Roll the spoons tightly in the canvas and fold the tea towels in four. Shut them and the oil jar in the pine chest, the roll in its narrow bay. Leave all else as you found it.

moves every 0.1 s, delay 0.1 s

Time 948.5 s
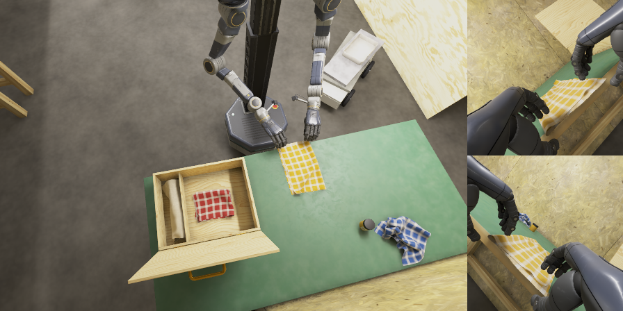C567 R563797391535581453548441435044t515517625i521576626m504576625r487577622l472579610e478756485 L597797400492581442511559580044t515482624i521424625m504424625r488423622l473421609e619757525

R502502495t500501500m500499500 L500502494t500499500i500501500m500501500e500501493
R501502494m500499500r500499500l500499500 L501501494e501501493
R501502494 L502501494e501501493
R501500495 L502501495
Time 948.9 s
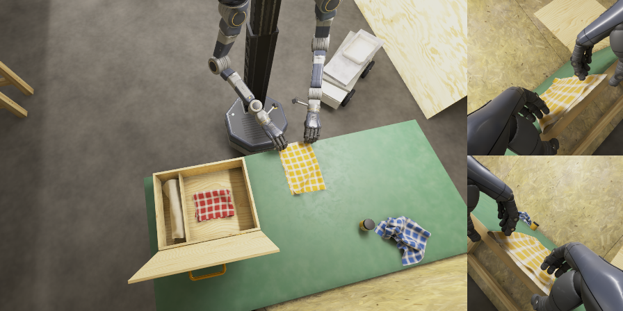C567 R563799388535581453548441435042t515518625i521575626m504576625r487577622l472579610e482757486 L597799397492581442511559580043t515482624i521424625m504424625r488424622l473422609e619757522

R501500498
hold
hold
L499499501
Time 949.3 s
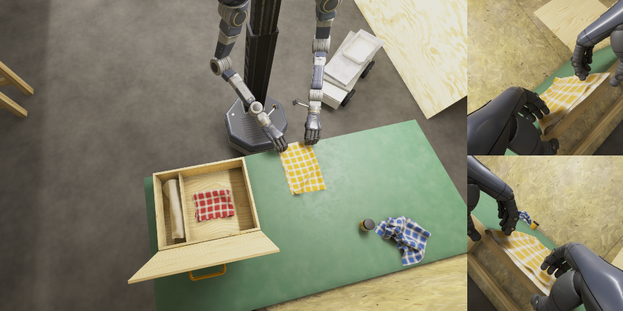C567 R564800387535581453548441435042t515518625i521575626m504575625r487576622l472578610e484757485 L598800395492581442511559580042t515482624i521424625m504424625r488424622l473422609e620757520

hold
hold
hold
R500499501 L501500501
R501499501
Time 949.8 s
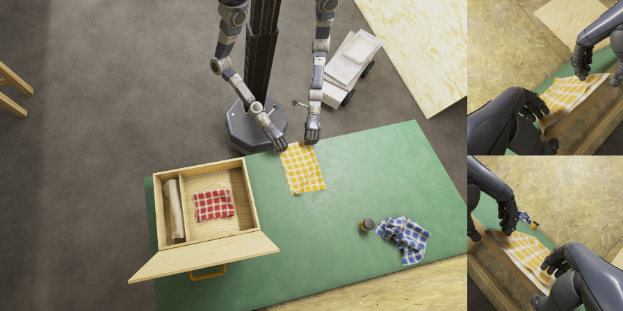C567 R564800387535581453548441435042t515518625i521575626m504575625r487576622l472578610e484757485 L598799395492581442511559580042t515482624i521424625m504424625r488424622l473422609e619757520

L501500502
hold
hold
hold
Rt500503500i500498500m500499500r500499500l500499500 L499500500t500498500i500501500m500501500r500502500l500502500
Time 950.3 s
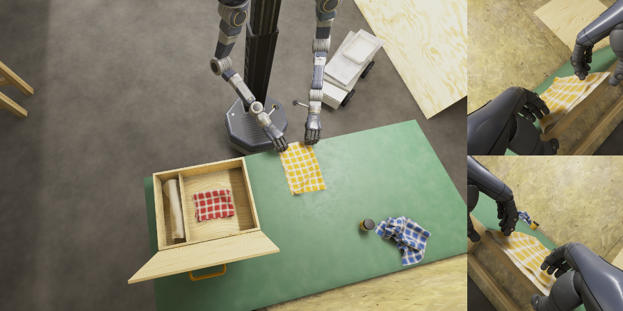C567 R564800387535581453548441435042t515518625i521575626m504575625r487576622l472578610e484757485 L598800395492581442511559580042t515482624i521424625m504424625r488424622l473422609e620757520

R500500501t500508499i500495500m500498500 Lt500491499i500505500m500503500
R500501500t500503500i500498500m500499500r500498500l500498500 L499500499t500499500i500501500m500501500r500504500l500503500
R500501500t500510498i500494499m500497499r500498500 L500500499t500493499i500504499m500503499r500506500l500506500
R500501500500500501500t499500500i500499500m500499500r500497500l500497500 L500500499t500500501i500503500m500503500r500503500l500503500
